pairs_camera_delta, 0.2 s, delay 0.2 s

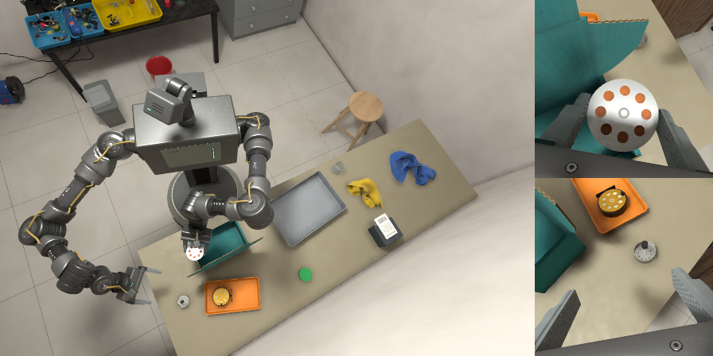R -448 426 1054, 51 41 75, -20 91 -36, 100. L -300 303 1119, -21 82 54, -98 -20 -7, 70. Base. Camera 1367, 14 -34 -93

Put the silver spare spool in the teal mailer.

R: position x=+0 y=+0 z=+0 | L: position x=+42 y=+9 z=+65 rotation rx=+0.6 ry=-1.9 rz=-4.6 grip=-8 | base forward=+0 left=+0 turn_left=+0.0
